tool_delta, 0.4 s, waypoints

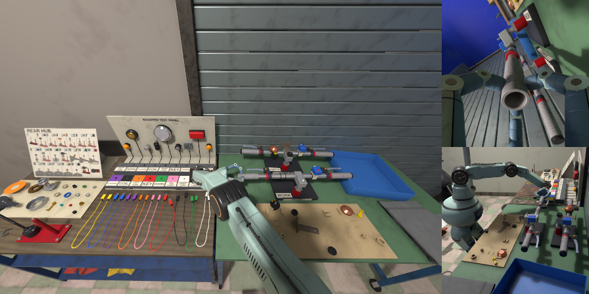R 122 626 507, 100 6 2, -5 48 88, 26, tips 0 -22 130, 18 10 132, -17 11 130. Base. Camera 739, 0 64 77, 100 0 0

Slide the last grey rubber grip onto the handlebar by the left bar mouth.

R500500512499501601485t500511495i478491482m515488490 B500500500
